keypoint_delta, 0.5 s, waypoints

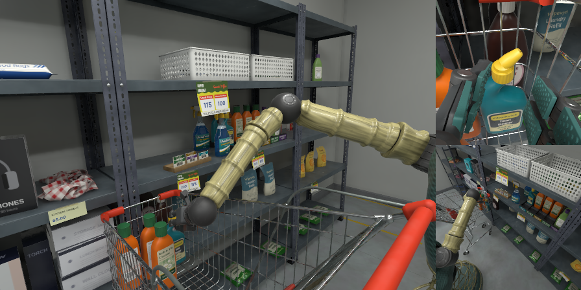R -161 454 843, -44 50 75, 90 23 38, 47. Base. Camera 709, -1 21 98, 100 4 0

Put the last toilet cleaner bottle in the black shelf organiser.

R466517552 B500500500
